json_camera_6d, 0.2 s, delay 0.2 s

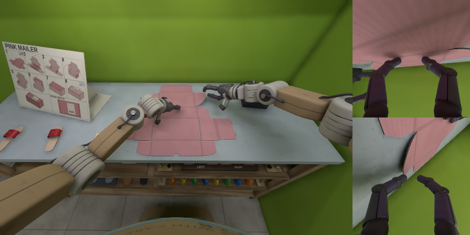R 162 -127 729, -57 -13 81, -69 -47 -55, 22, tips 0 -18 145, 0 21 146. L -25 -66 725, 28 -11 95, -93 -29 24, 45, tips 0 32 146, 0 -30 147. Base. Head 0 50. Camera 531, 0 -64 -77
{"right": {"position": [0.162, -0.127, 0.729], "rotation": [-0.453, 0.874, -0.176, -0.688, -0.468, -0.554], "gripper": 0.022, "thumb": [0.000, -0.018, 0.145], "index": [0.000, 0.021, 0.146]}, "left": {"position": [-0.025, -0.066, 0.725], "rotation": [-0.251, 0.949, 0.189, -0.925, -0.293, 0.241], "gripper": 0.045, "thumb": [0.000, 0.032, 0.146], "index": [0.000, -0.030, 0.147]}, "base": [0.000, 0.000, 0.000], "head": [-0.001, 0.873]}

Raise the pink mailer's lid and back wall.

{"right": {"position": [0.159, -0.118, 0.740], "rotation": [-0.464, 0.867, -0.183, -0.668, -0.478, -0.570], "gripper": 0.026, "thumb": [0.000, -0.021, 0.146], "index": [0.000, 0.021, 0.147]}, "left": {"position": [-0.026, -0.059, 0.731], "rotation": [-0.259, 0.950, 0.175, -0.923, -0.297, 0.244], "gripper": 0.049, "thumb": [0.000, 0.031, 0.146], "index": [0.000, -0.035, 0.148]}, "base": [0.000, 0.000, -0.001], "head": [-0.001, 0.873]}
